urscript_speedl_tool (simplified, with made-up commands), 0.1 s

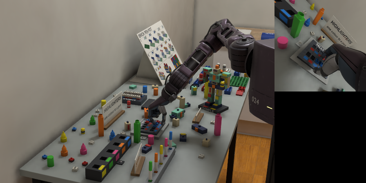R 88 700 1540, 10 99 -4, -93 11 34, 13, tips 12 20 104, 13 54 103, 6 36 62, -8 34 55, -18 32 50. Base. Camera 1519, 0 35 94, 100 -1 0

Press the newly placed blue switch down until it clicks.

speedl(in_tool([0.001, 0.000, -0.010, 0.00, 0.00, 0.00]), a=5)
rq_move(203)
set_thumb([0.000, 0.000, 0.000])
set_index([0.000, 0.000, 0.000])
set_middle([0.000, 0.000, 0.000])
set_ring([0.000, 0.000, 0.000])
set_little([0.000, 0.000, 0.000])
set_base([0.000, 0.000, 0.00])
